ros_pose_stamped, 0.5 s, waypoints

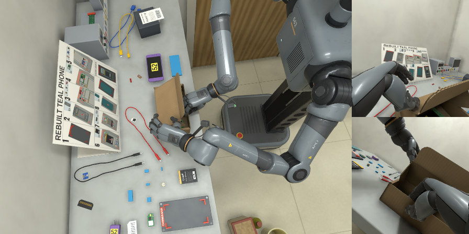R 536 157 898, 44 19 -88, 87 17 47, 0, tips 17 38 123, 24 53 124, 6 50 124, -13 49 120. L 631 218 1003, 18 -74 -64, -96 2 -29, 47, tips 17 -15 123, 26 -79 125, 6 -79 124, -15 -79 121. Base. Camera 574 501 1792, 2 -34 -94, -100 6 -4
right_pose: {position: {x: 0.5360, y: 0.1570, z: 0.8975}, orientation: {x: 0.605, y: 0.757, z: 0.216, w: 0.115}}
right_gripper: {position: 0.0000}
right_thumb: {thumb_x: 0.0171, thumb_y: 0.0379, thumb_z: 0.1226}
right_index: {index_x: 0.0240, index_y: 0.0530, index_z: 0.1242}
right_middle: {middle_x: 0.0056, middle_y: 0.0503, middle_z: 0.1237}
right_ring: {ring_x: -0.0128, ring_y: 0.0490, ring_z: 0.1201}
left_pose: {position: {x: 0.6309, y: 0.2184, z: 1.0028}, orientation: {x: 0.590, y: -0.688, z: 0.376, w: 0.191}}
left_gripper: {position: 0.0471}
left_thumb: {thumb_x: 0.0173, thumb_y: -0.0154, thumb_z: 0.1234}
left_index: {index_x: 0.0265, index_y: -0.0789, index_z: 0.1249}
left_middle: {middle_x: 0.0056, middle_y: -0.0789, middle_z: 0.1243}
left_ring: {ring_x: -0.0155, ring_y: -0.0791, ring_z: 0.1210}
base: {forward: 0.0000, left: 0.0000, turn_left: 0.000}

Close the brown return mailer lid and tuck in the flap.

right_pose: {position: {x: 0.5366, y: 0.1573, z: 0.8959}, orientation: {x: 0.607, y: 0.756, z: 0.217, w: 0.113}}
right_thumb: {thumb_x: 0.0172, thumb_y: 0.0367, thumb_z: 0.1227}
right_index: {index_x: 0.0240, index_y: 0.0544, index_z: 0.1243}
right_middle: {middle_x: 0.0056, middle_y: 0.0516, middle_z: 0.1238}
right_ring: {ring_x: -0.0128, ring_y: 0.0503, ring_z: 0.1203}
left_pose: {position: {x: 0.6286, y: 0.2207, z: 0.9949}, orientation: {x: 0.590, y: -0.689, z: 0.385, w: 0.170}}
left_gripper: {position: 0.0497}
left_thumb: {thumb_x: 0.0164, thumb_y: -0.0127, thumb_z: 0.1234}
left_index: {index_x: 0.0269, index_y: -0.0789, index_z: 0.1248}
left_middle: {middle_x: 0.0056, middle_y: -0.0790, middle_z: 0.1243}
left_ring: {ring_x: -0.0157, ring_y: -0.0792, ring_z: 0.1211}
base: {forward: -0.0002, left: 0.0000, turn_left: 0.000}
